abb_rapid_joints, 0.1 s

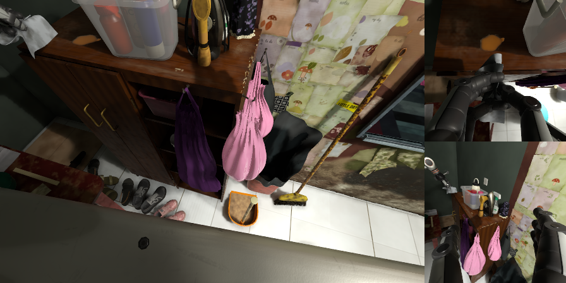R joints 52 53 24 135 -81 87 -85, 360 -259 1500, 72 68 -15, 69 -67 28, 126, tips 0 -75 145, 23 74 147, 0 74 147, -23 74 147. L joints 67 88 -41 86 -84 84 -105, 529 590 1323, 54 -13 -83, -22 -98 1, 1, tips 0 8 143, 23 5 136, 0 -10 143, -23 14 125. Torso joints 837. Base. Camera 119 12 1553, 53 9 -84, 17 -99 0
T_ROB_R: MoveAbsJ [52.1,52.7,23.6,135.0,-80.9,87.4,-84.9], vmax, fine, tool0;
T_ROB_R: g_MoveTo 126.1;
T_ROB_R: Set_thumb [0.0,-75.3,145.1];
T_ROB_R: Set_index [23.0,73.6,146.7];
T_ROB_R: Set_middle [0.0,73.6,146.7];
T_ROB_R: Set_ring [-23.0,73.6,146.7];
T_ROB_L: MoveAbsJ [67.0,88.2,-40.7,85.6,-83.7,83.6,-104.5], vmax, fine, tool0;
T_ROB_L: g_MoveTo 0.8;
T_ROB_L: Set_thumb [0.0,8.2,142.7];
T_ROB_L: Set_index [23.0,5.0,135.9];
T_ROB_L: Set_middle [0.0,-10.2,142.5];
T_ROB_L: Set_ring [-23.0,14.4,124.7];
Set_torso [836.8];
Set_base [0.0,0.0,0.0];

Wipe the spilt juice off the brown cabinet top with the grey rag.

T_ROB_R: MoveAbsJ [52.0,52.7,23.8,134.9,-80.9,87.5,-85.0], vmax, fine, tool0;
T_ROB_L: MoveAbsJ [66.2,88.4,-41.0,84.2,-83.4,81.4,-105.9], vmax, fine, tool0;
T_ROB_L: g_MoveTo 0.0;
T_ROB_L: Set_thumb [0.0,-4.9,136.1];
T_ROB_L: Set_index [23.0,5.3,135.7];
T_ROB_L: Set_middle [0.0,2.7,136.8];
T_ROB_L: Set_ring [-23.0,14.5,124.7];
Set_base [0.0,0.1,0.0];
